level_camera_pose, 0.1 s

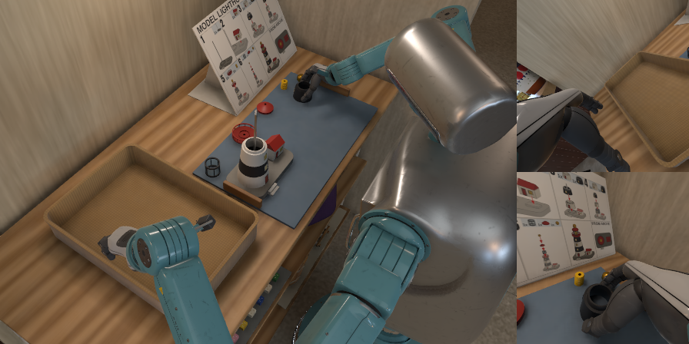R 189 937 1141, -47 88 2, 5 0 100, 65, tips 15 6 124, 21 86 125, 4 86 125. L -182 728 381, 0 100 0, 84 0 -54, 96, tips 15 12 123, 21 -106 124, 4 -106 125. Base. Camera 975, 3 77 64, 100 -4 0
R547734535453588502505500600065t500500500i500500500m500500500 L454682345500600500584500446096t500500500i500500500m500500500 B500500500

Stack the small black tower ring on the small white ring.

R547734535453588502505500600058t500504500i500495500m500495500
